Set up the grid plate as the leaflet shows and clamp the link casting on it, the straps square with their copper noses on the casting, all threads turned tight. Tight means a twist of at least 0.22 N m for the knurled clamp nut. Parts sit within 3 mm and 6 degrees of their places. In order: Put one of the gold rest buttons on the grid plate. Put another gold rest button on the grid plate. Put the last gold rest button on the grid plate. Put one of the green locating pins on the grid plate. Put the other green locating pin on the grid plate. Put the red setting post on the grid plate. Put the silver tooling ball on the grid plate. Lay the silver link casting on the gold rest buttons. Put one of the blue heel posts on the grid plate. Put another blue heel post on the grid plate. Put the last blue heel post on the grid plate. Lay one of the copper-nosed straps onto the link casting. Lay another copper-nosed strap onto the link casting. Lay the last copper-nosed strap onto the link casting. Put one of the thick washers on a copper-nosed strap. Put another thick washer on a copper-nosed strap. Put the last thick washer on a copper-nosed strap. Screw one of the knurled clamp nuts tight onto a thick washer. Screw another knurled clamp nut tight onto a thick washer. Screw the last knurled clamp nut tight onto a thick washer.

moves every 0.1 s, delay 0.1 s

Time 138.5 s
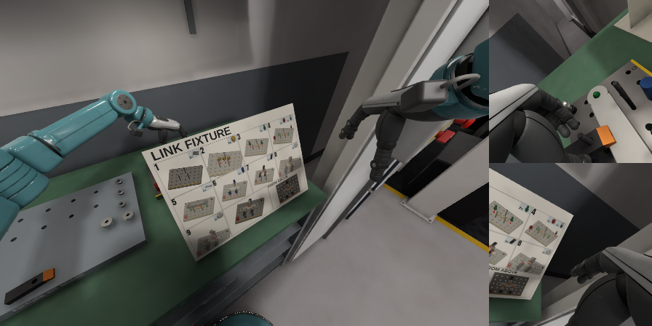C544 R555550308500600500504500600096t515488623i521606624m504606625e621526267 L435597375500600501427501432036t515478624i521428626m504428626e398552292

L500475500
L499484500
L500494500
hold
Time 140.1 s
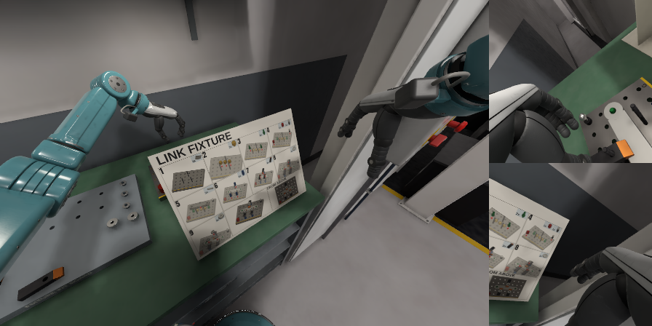C544 R555550310500600500504500600096t515488623i521606624m504606625e617538276 L435588377501600501426501432036t515478624i521428626m504428626e406560295

L500500500 B499501516
B499501533
B499501549
B499502559
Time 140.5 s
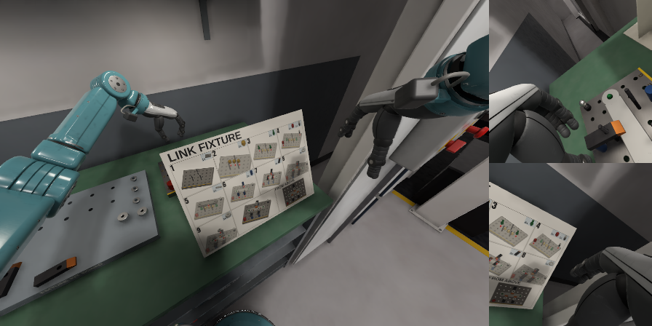C544 R555550310500600500504500600096t515488623i521606624m504606625e618538273 L435588377500600501426501432036t515478624i521428626m504428626e408560297

B499502563
B499502560
B499502551
B499501537
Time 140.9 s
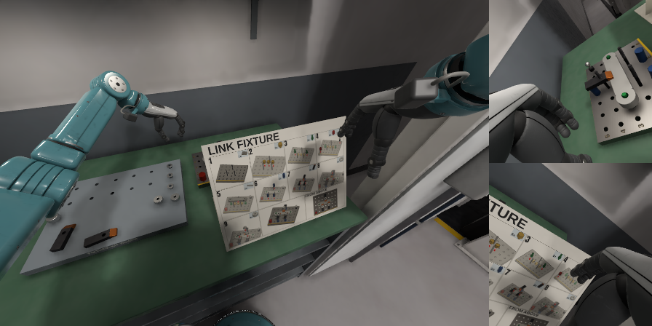C544 R555550310500600500504500600096t515488623i521606624m504606625e617538276 L435588377501600501426501432036t515478624i521428626m504428626e406560295

B499500520
hold
hold
hold
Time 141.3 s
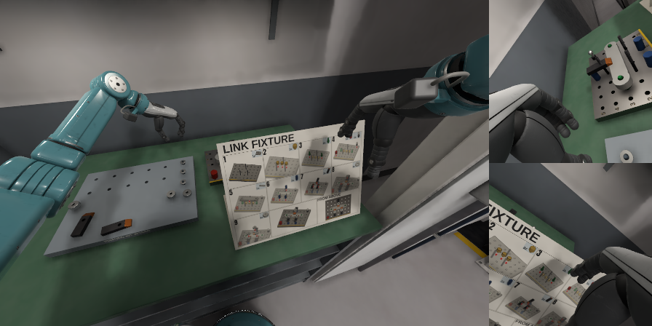C544 R555550310500600500504500600096t515488623i521606624m504606625e617538276 L435588377501600501426501432036t515478624i521428626m504428626e406560295

hold
hold
hold
L492503490500503500500t500502500i500499500m500498500
L484506478500507500500
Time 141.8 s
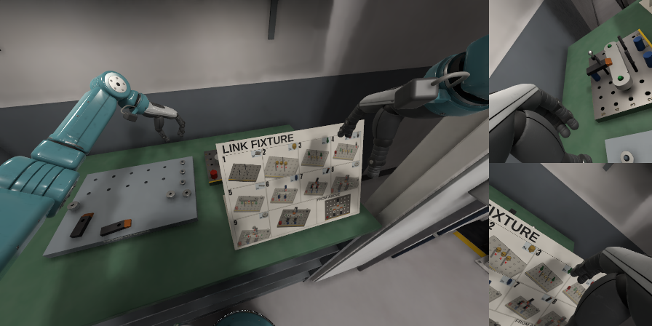C544 R555550310500600500504500600096t515488623i521606624m504606625e617538276 L435588377501600501426501433036t515478624i521428626m504428626e405561294

L475510467500510500500i500499500
L471511461500512500500
L468513458499513500500
L468513457499514500500
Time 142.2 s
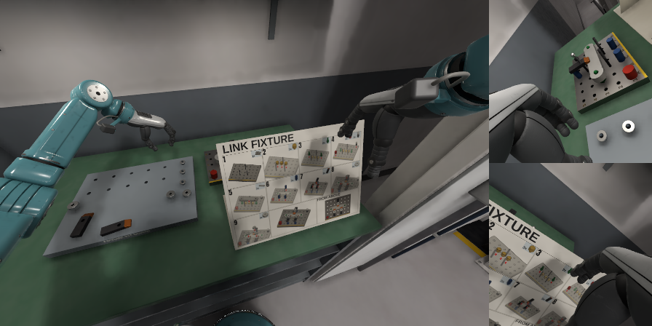C544 R555550310500600500504500600096t515488623i521606624m504606625e617538275 L425591365500600501418501442039t515480624i521427626m504426626e395565286

L468513457499514500500
L468512457499514500500
L468512457499514500500
L468513457499514500500
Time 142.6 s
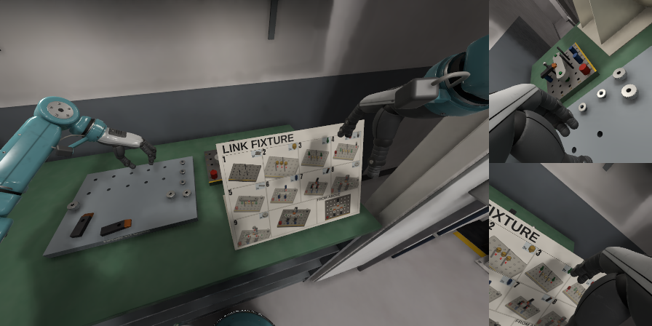C544 R555550310500600500504500600096t515488623i521606624m504606625e617538276 L412597347500600501408500460039t515480624i521427626m504426626e383569272

L468513457499514500500
L467513457499513500500
L468513457499513500500
L468513457499514500500e483483468
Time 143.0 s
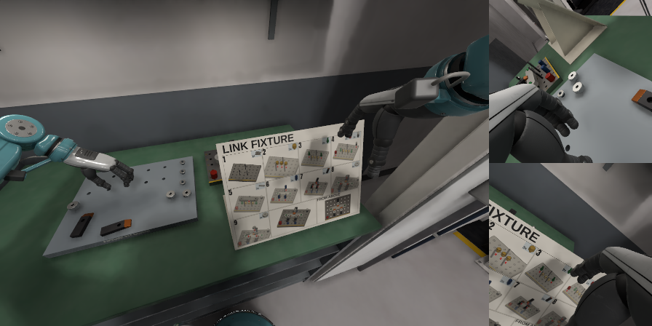C544 R555550310500600500504500600096t515488623i521606624m504606625e617538275 L398602329500600501402500479039t515480624i521427626m504426626e374567258

L469513458499514500500
L470513460499512500500
L476512468499510500500
L482511477500508500500
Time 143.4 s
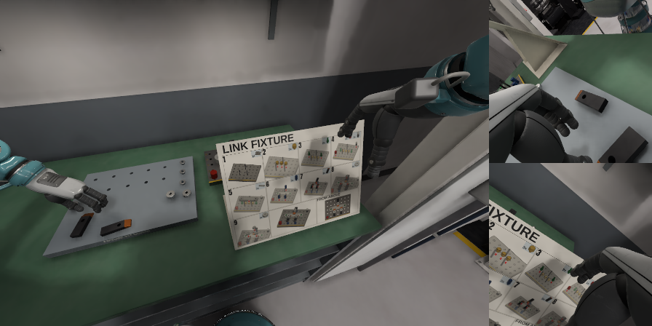C544 R555550310500600500504500600096t515488623i521606624m504606625e617538276 L385608311500600500400500498039t515480624i521427626m504426626e368559245

L491507488
L497502496
hold
L500500500
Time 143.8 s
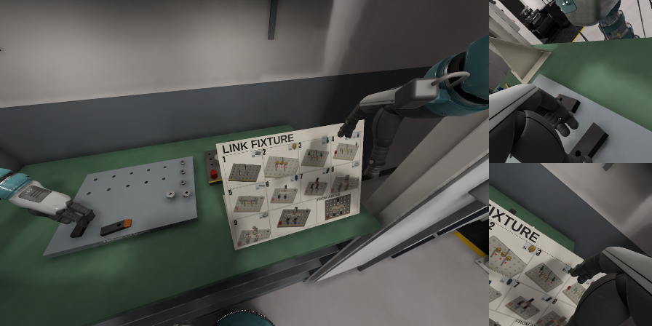C544 R555550310500600500504500600096t515488623i521606624m504606625e617538276 L380611305500600501400500505039t515480624i521427626m504426626e366555241

hold
hold
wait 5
L501506500t500499500i500501500m500501500
L501511500499499500500
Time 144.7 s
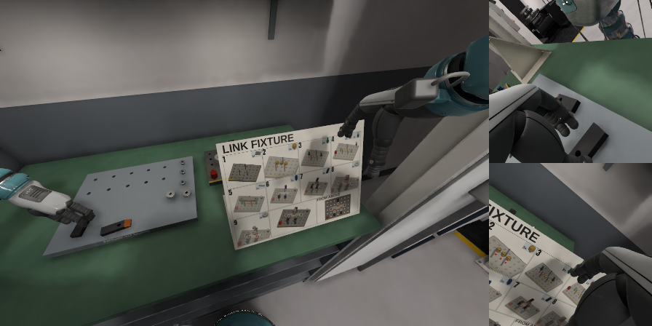C544 R555550310500600500504500600096t515488623i521606624m504606625e617538276 L380611305500600500400500505039t515480624i521427626m504426626e366555241

L500513500
L500510500
L500506500
hold
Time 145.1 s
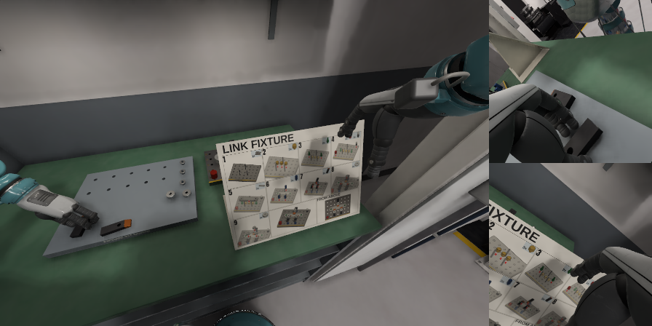C544 R555550310500600500504500600096t515488623i521606624m504606625e617538276 L380615305500600500400500504037t515479624i521427626m504427625e367558242

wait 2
Lt500496500i500506500m500505500
hold
Lt500496500i500506500m500505500
Lt500496500i500506500m500505500
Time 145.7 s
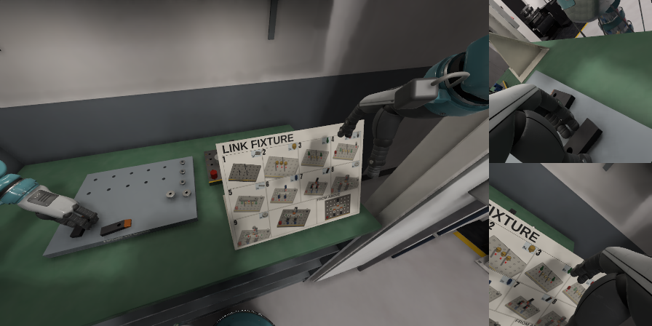C544 R555550310500600500504500600096t515488623i521606624m504606625e617538276 L380615305500600500400500504030t515476624i521432626m504431625e367558242

Lt500496500i500506500m500505500
Lt500496500i500507500m500506500
Lt500501500i500502499m500506500
Lm500506500
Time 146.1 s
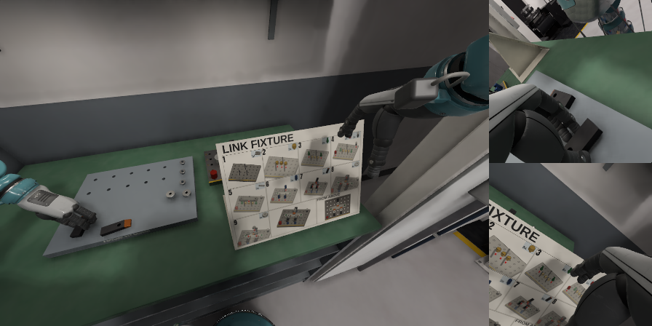C544 R555550310500600500504500600096t515488623i521606624m504606625e617538276 L380615305500600500400500504022t515474625i521435626m504437626e367558242

Lm500506500
Lt500494499i500505499m500501499
Lt501487497i499509498m501501498
Lt501481495i499511497m501502497
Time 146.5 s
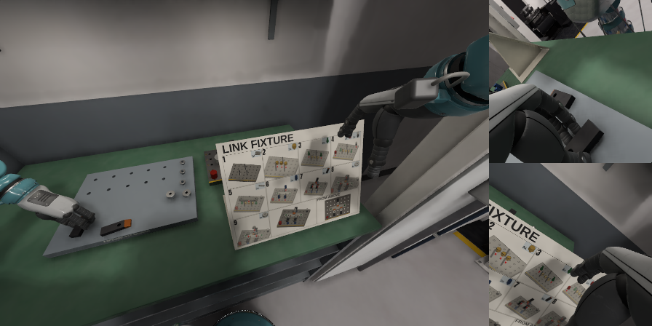C544 R555550310500600500504500600096t515488623i521606624m504606625e617538276 L380615305500600500400500504021t515475624i521437625m504440626e367558242

L500498500i499511497m500504498
L501492500
L503481503t502484496
L507469508
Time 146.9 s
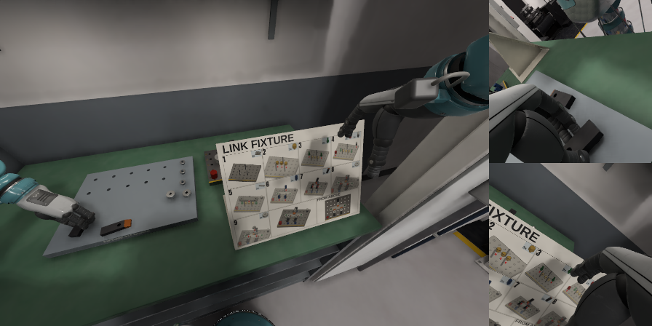C544 R555550310500600500504500600096t515488623i521606624m504606625e617538275 L380614305500600499400500504019t514473624i521438625m504439625e367557241

L515464516500499500500t503484496m501505498
L525467526
L533476534500499500500
L537486539500498500500
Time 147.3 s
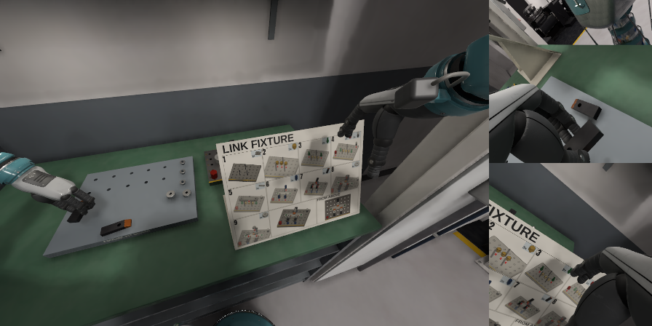C544 R555550310500600500504500600096t515488623i521606624m504606625e617538276 L386601311500600499400500503019t514473624i521438626m504439625e368559247

L539493541
L539497541501499500500
L539498540501498500500
L540499539
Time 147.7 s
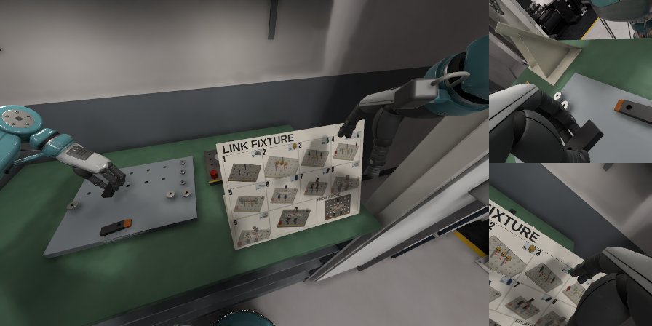C544 R555550310500600500504500600096t515488623i521606624m504606625e617538276 L405597330500600499400500501019t514473624i521438626m504439625e381568269

L542499538501498500500
L543498537
L545498534501498500500
L547498531
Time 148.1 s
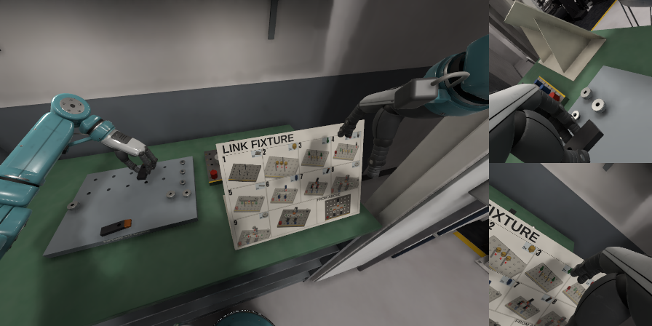C544 R555550310500600500504500600096t515488623i521606624m504606625e617538276 L420597344500600499400500499019t514473624i521438626m504439625e391568281

L549499528501498500500
L550498525500498500500
L552498521500498500500
L553498516501498500500
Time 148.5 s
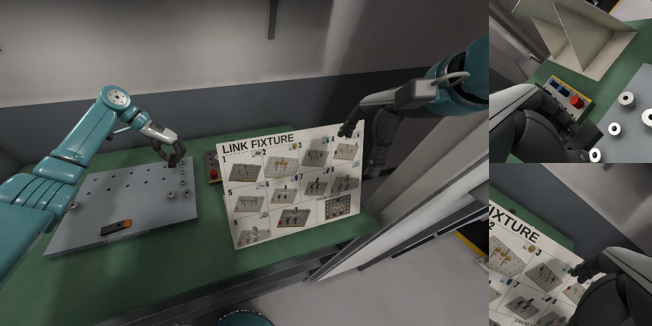C544 R555550310500600500504500600096t515488623i521606624m504606625e617538276 L444596357500600499400500496019t514473624i521438626m504439625e409566295

L555498511501498500500
L555498508501498500500
L556498507501498499500e529496510
L555499506500498499500t504485496i500512496
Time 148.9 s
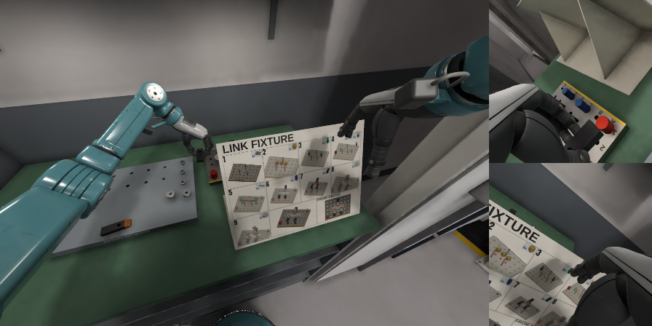C544 R555550310500600500504500600096t515488623i521606624m504606625e617538276 L464596361499600499400499493019t514473624i521438626m504439625e420565299

L548501504500498500500
L537502503
L523503502501499500500
L511501502
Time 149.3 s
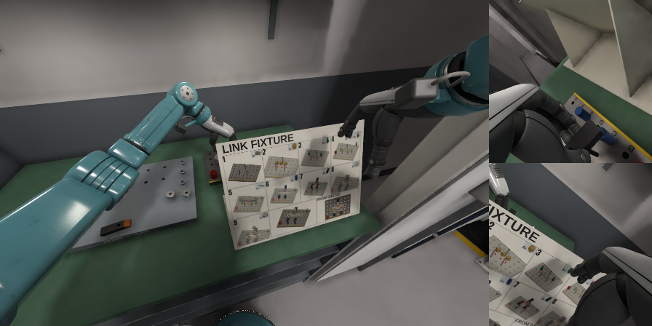C544 R555550310500600500504500600096t515488623i521606624m504606625e617538276 L485596363499600499400499491019t516473624i522438626m505440625e433563302

hold
hold
hold
L501500500499500498500
L501502500498499497500
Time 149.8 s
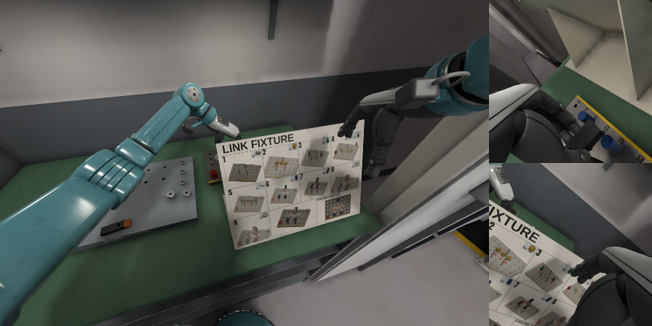C544 R555550310500600500504500600096t515488623i521606624m504606625e617538276 L487597364500600500400500490019t516473624i522438626m505440625e434563302

L501505500
L500509500499500499500t502484496m500504499
L500514500
L500517500
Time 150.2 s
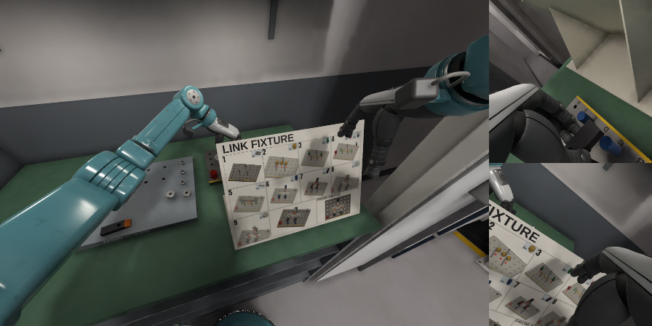C544 R555550310500600500504500600096t515488623i521606624m504606625e617538276 L487599364503600498401502490019t516473624i522438626m504440625e435564302

L500518500
L501516500
L501510500
hold
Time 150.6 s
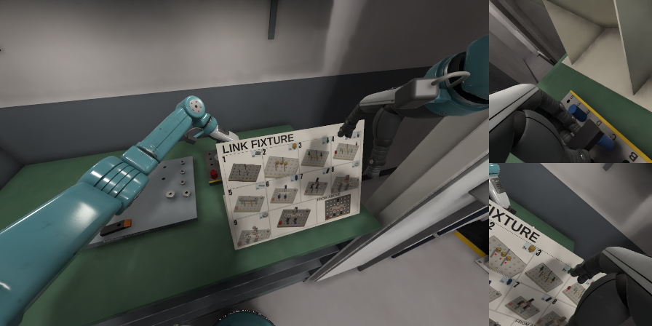C544 R555550310500600500504500600096t515488623i521606624m504606625e617538275 L488606364503600498401503490019t516473624i522438626m504439626e436566301

hold
Lt501492498i499506498m500502499
Lt499500500i500501500m500501500
Lt500501500i500499500m500499500
Lt500501500i500498500m500498500
L499501500t500501500i500498500m500497500
Lt500502500i500497500m500497500
Lt500507500i500492500m500490500
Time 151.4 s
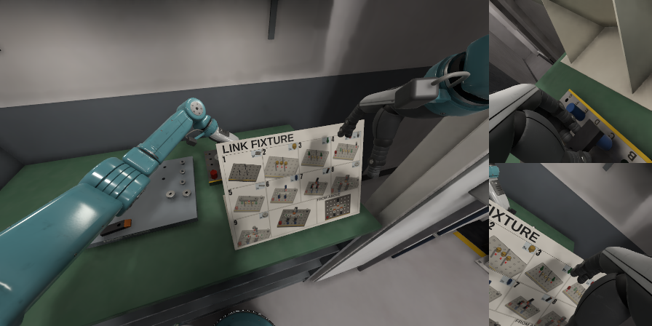C544 R555550310500600500504500600096t515488623i521606624m504606625e617538276 L488607364503600498401502490024t515475625i522436626m504438626e436567301

Lt500505500
Lt500502500
Lt500499500i499498500
hold
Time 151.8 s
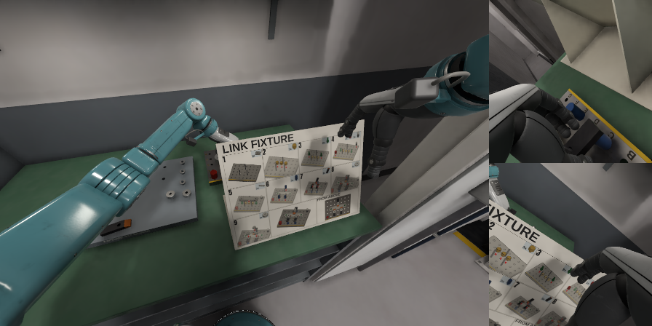C544 R555550310500600500504500600096t515488623i521606624m504606625e617538276 L487607364503600498401502490037t515480625i522428626m504428626e436567301

hold
L500493500
L499480500
L491471496500504500500
L477471490500511500500
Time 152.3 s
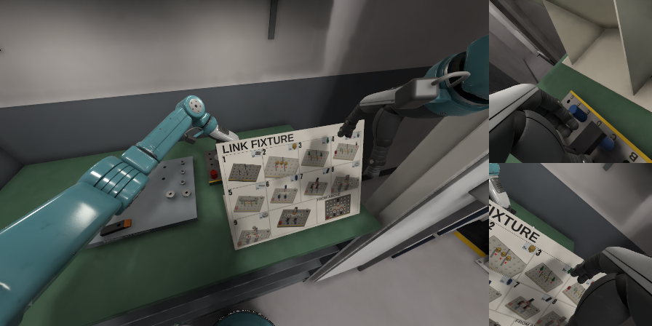C544 R555550310500600500504500600096t515488623i521606624m504606625e617538276 L487602364503600498400502490036t515479625i521428626m504428626e434564302

L465478485500515500500
L460487483500518500500
L459495481500519500500
L459500481500519500500
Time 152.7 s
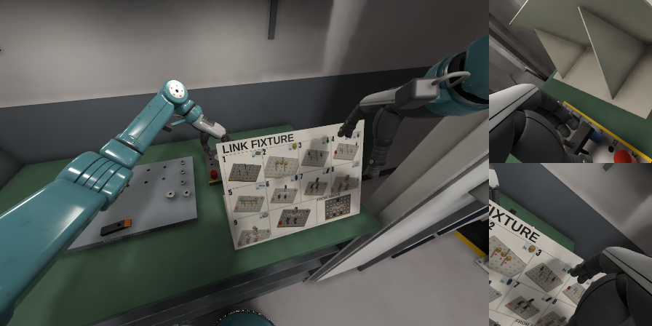C544 R555550310500600500504500600096t515488623i521606624m504606625e617538276 L475594359502600498400502509036t515479625i521428626m504428626e427563301

L458503479500519501500
L458502477500519501500e472498492
L458502474500519501500e465494489
L458502471500519500500e461491486
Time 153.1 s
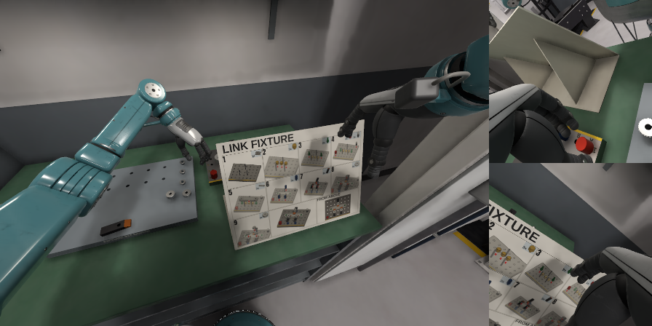C544 R555550310500600500504500600096t515488623i521606624m504606625e617538275 L455594349501600499408501539036t515479625i521428626m504428626e412563297

L458503468499519500500e460489483
L458503466499519500500e459487479
L458503464500518500500e459485477
L460502462500518500500e461483474
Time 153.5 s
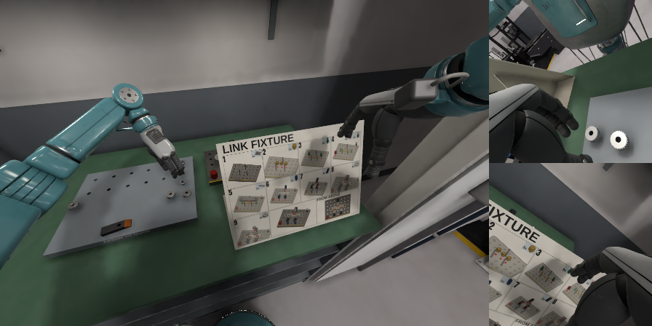C544 R555550310500600500504500600096t515488623i521606624m504606625e617538275 L437595335500600499422501563036t515479625i521428626m504428626e394558288

L461502461500517500500e465484472
L462502460499517500500e468485470
L462504460499517500500e471489468
L462507460499516500500e474493467
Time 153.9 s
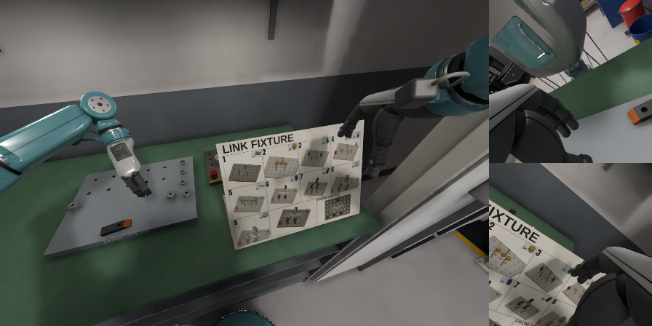C544 R555550310500600500504500600096t515488623i521606624m504606625e617538276 L423596321500600500438500578036t515479625i521428626m504428626e383553279

L465515463499515500500
L470525468500513500500
L479531478500510500500
L490530489
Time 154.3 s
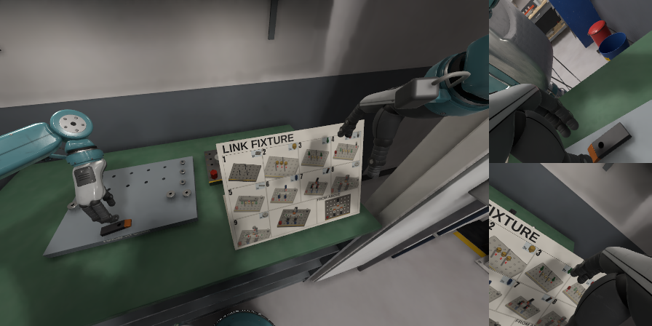C544 R555550310500600500504500600096t515488623i521606624m504606625e617538276 L407604304500600500458500591036t515479625i521428626m504428626e373552264

L497522497
L500510500
hold
L500500500
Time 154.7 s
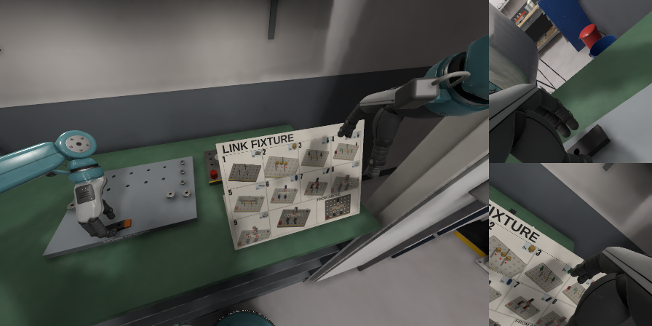C544 R555550310500600500504500600096t515488623i521606624m504606625e617538276 L405611303500600500460500592036t515479625i521428626m504428626e373553264

hold
L500505500t500497499i500503499m500501499
L500514500t500492499i500506499m500503499
L500516500t500497500i500502500m500501500
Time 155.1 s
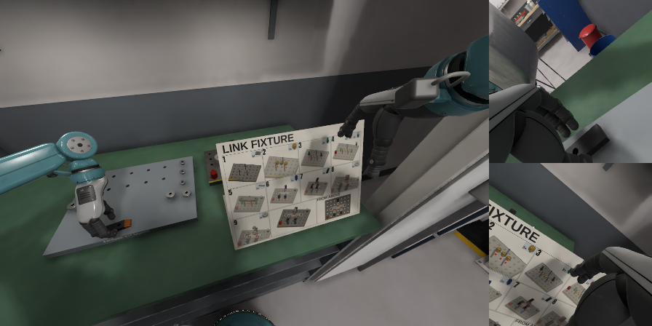C544 R555550310500600500504500600096t515488623i521606624m504606625e617538276 L405612303500600500460500592034t515478624i521429625m504428625e373554264

L500509500t500494499i500504499m500502500
L500502500500499500500t500503500i500498500m500500501
hold
Lt500505501i500497501
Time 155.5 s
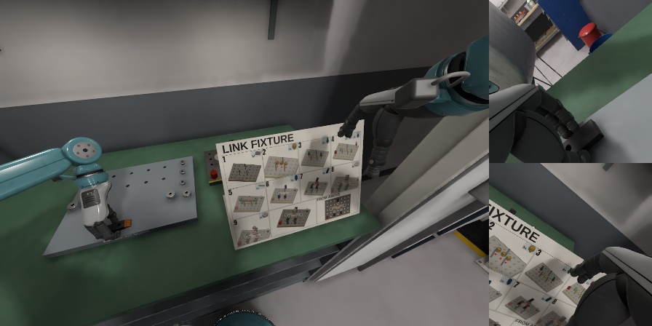C544 R555550310500600500504500600096t515488623i521606624m504606625e617538276 L405616303500600500459500591029t515475624i521431625m504430625e373555264

Lt500498501i500503501m500505500
hold
Lt500495500i500505500m500505500
Lt500494500i500507500m500505500
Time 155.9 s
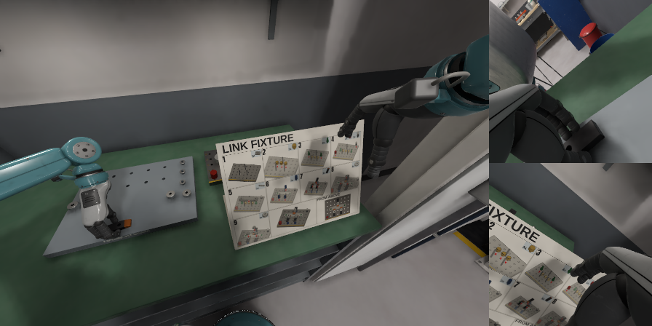C544 R555550310500600500504500600096t515488623i521606624m504606625e617538276 L405615303500600500459500591025t515474625i521432626m504435625e373555264

Lt500497500i500507499m500505500
Lt499500500i500507500m500501500
Lt500497499i500503499m500501499
Lt500491498i500505499m500503499
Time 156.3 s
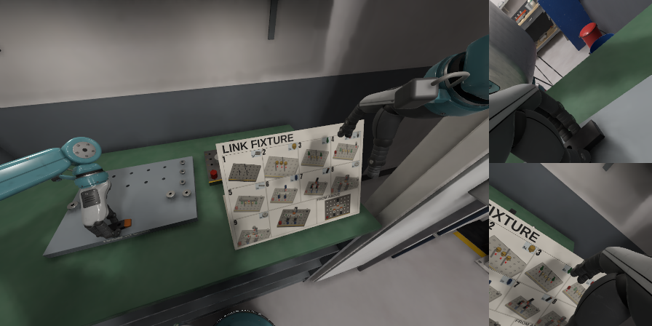C544 R555550310500600500504500600096t515488623i521606624m504606625e617538276 L405615303500600500459500591022t515473625i521437626m504437626e373555264

Lt501484496i500508497m500505498
Lt501482495i500511497m500506498
L500498500i499511496
L500492500t501483495i499511496m500506498
L500480501
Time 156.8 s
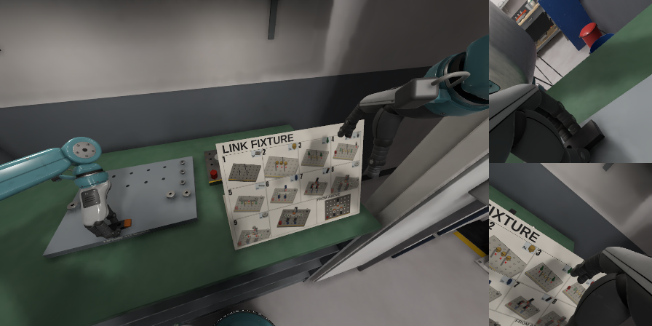C544 R555550310500600500504500600096t515488623i521606624m504606625e617538276 L405615303500600500459500591019t515471624i521438626m504437626e373555264

L500466500
L504458504500499500500
L510456510500496500500
L520464520500492500500
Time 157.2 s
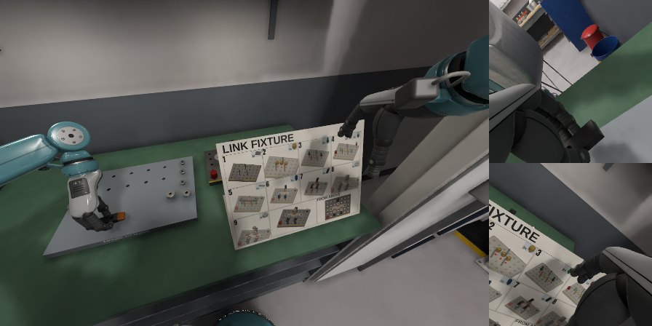C544 R555550310500600500504500600096t515488623i521606624m504606625e617538276 L406603303500600500459500591019t515471624i521438625m504437626e373552264

L531478530499488500500e517497529
L539491537499485500500e523500534
L541497540500484500500e526502534
L541499540501483500500e527503532
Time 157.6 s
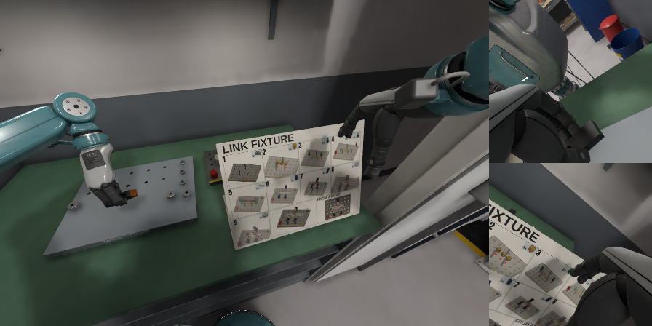C544 R555550310500600500504500600096t515488623i521606624m504606625e617538276 L418593315500600499445501583019t515471624i521438625m504437626e380550275

L541500539501483500500e528502529
L542500539501483500500e531501528
L542500539501483500500e533500527
L543500537501482500500e533499525
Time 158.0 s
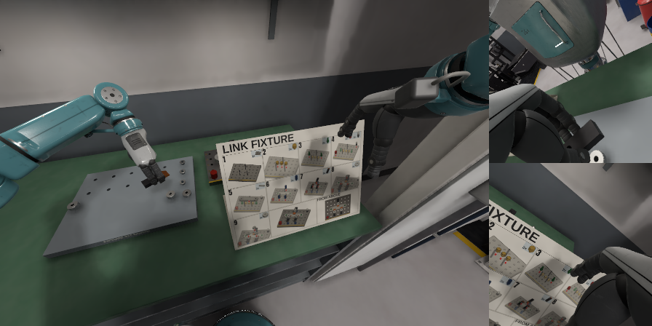C544 R555550310500600500504500600096t515488623i521606624m504606625e617538275 L435592331500600499426500567019t515471624i521438625m504437626e392551288

L544501536501482500500e533499521
L545500534501481500500e534498519
L546500532501480500500e533498516
L546500529501480500500e532497514
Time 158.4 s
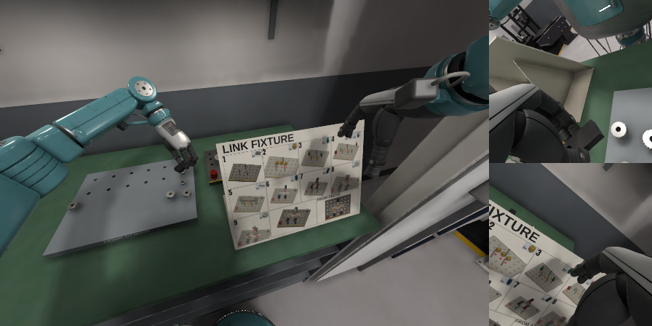C544 R555550310500600500504500600096t515488623i521606624m504606625e617538275 L454592346500600499411500546019t515471624i521438625m504437626e407551297

L546501527501481500500e531497511
L545500524501481500500
L545500520501480500500
L545500518502480500500
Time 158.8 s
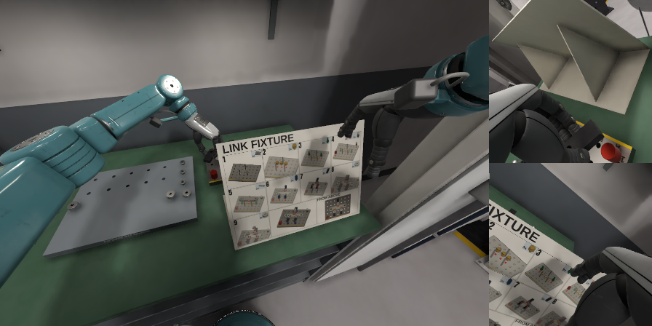C544 R555550310500600500504500600096t515488623i521606624m504606625e617538275 L476592358499600498401500515019t515471624i521438625m504437626e424549303

L544500517502480500500
L544501516501480499500
L544501516501480499500
L536505513501484500500
